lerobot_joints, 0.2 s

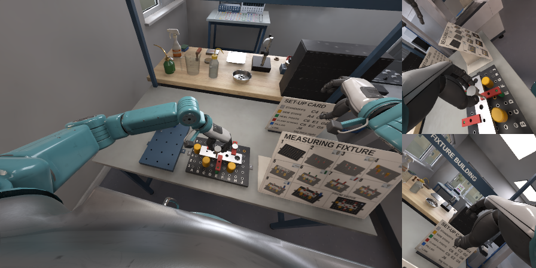R joints 43 63 -39 134 17 -69 62, 502 -269 384, 56 0 -83, 83 0 56, 65, tips 15 6 125, 24 87 125, 7 87 126. L joints 52 31 -68 108 62 -62 -7, 387 21 179, 0 0 -100, -27 96 0, 24, tips 15 -26 124, 24 -65 126, 7 -66 125. Torso joints 471. Base. Head 14 53. Camera 97 18 659, 58 15 -80, 25 -97 0
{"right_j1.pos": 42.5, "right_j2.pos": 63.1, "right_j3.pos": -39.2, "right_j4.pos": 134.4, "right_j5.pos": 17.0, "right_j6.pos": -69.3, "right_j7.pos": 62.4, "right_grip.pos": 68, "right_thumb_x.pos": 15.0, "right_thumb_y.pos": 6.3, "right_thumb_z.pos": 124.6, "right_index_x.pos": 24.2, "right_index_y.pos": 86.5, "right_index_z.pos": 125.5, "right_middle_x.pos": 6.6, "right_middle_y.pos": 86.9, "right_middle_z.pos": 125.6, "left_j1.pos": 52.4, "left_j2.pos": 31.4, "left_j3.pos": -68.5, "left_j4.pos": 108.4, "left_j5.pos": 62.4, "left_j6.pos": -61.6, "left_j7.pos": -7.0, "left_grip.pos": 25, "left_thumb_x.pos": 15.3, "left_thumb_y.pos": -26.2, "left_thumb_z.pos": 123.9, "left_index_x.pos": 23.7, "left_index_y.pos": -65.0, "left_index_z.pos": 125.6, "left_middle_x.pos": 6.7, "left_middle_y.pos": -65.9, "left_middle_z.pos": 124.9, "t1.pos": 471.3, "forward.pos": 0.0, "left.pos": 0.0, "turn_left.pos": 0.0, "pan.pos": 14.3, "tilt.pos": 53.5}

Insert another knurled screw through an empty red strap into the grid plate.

{"right_j1.pos": 42.6, "right_j2.pos": 63.1, "right_j3.pos": -39.3, "right_j4.pos": 134.5, "right_j5.pos": 17.0, "right_j6.pos": -69.4, "right_j7.pos": 62.3, "right_grip.pos": 69, "right_thumb_x.pos": 15.1, "right_thumb_y.pos": 6.4, "right_thumb_z.pos": 124.6, "right_index_x.pos": 24.2, "right_index_y.pos": 86.3, "right_index_z.pos": 125.5, "right_middle_x.pos": 6.6, "right_middle_y.pos": 87.1, "right_middle_z.pos": 125.6, "left_j1.pos": 51.3, "left_j2.pos": 29.2, "left_j3.pos": -69.7, "left_j4.pos": 107.5, "left_j5.pos": 60.0, "left_j6.pos": -61.0, "left_j7.pos": -6.1, "left_grip.pos": 10, "left_thumb_x.pos": 16.0, "left_thumb_y.pos": -32.6, "left_thumb_z.pos": 122.5, "left_index_x.pos": 23.3, "left_index_y.pos": -61.4, "left_index_z.pos": 124.7, "left_middle_x.pos": 6.7, "left_middle_y.pos": -63.7, "left_middle_z.pos": 124.1, "t1.pos": 471.3, "forward.pos": 0.0, "left.pos": 0.1, "turn_left.pos": 0.0, "pan.pos": 14.3, "tilt.pos": 53.4}
